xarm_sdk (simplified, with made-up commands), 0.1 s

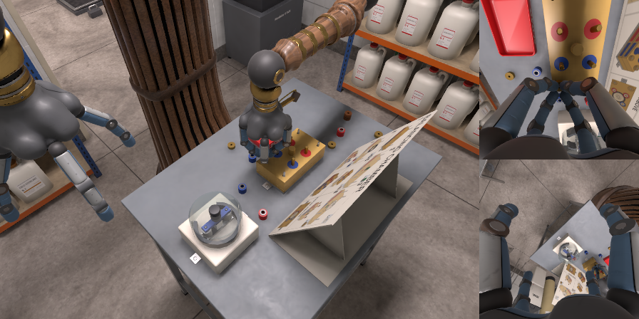R 412 -628 372, 0 0 -100, 10 99 0, 195, tips 0 -110 179, 109 0 179, 0 109 179, -109 0 179. L 507 -202 101, 0 0 -100, 81 58 0, 10, tips 0 15 177, 15 0 177, 0 -15 177, -15 0 176. Base. Camera 868 -687 816, -43 46 -78, 76 65 -5
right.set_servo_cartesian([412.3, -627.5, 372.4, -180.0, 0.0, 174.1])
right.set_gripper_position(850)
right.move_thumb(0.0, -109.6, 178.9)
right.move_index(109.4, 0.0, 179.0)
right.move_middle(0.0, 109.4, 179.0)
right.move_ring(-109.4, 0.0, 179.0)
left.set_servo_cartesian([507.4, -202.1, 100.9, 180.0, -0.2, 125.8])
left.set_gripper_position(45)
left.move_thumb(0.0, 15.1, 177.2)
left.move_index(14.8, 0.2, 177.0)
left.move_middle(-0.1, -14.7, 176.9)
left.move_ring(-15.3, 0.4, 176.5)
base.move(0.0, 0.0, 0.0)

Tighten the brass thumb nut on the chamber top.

right.set_servo_cartesian([412.2, -627.8, 372.3, -180.0, 0.0, 174.1])
left.set_servo_cartesian([507.8, -202.8, 101.2, 179.9, 0.0, 139.8])
left.set_gripper_position(15)
left.move_thumb(0.0, 10.2, 175.2)
left.move_index(7.0, 0.2, 173.5)
left.move_middle(-0.1, -7.4, 173.4)
left.move_ring(-9.0, 0.4, 173.9)
base.move(0.0, -0.1, 0.0)
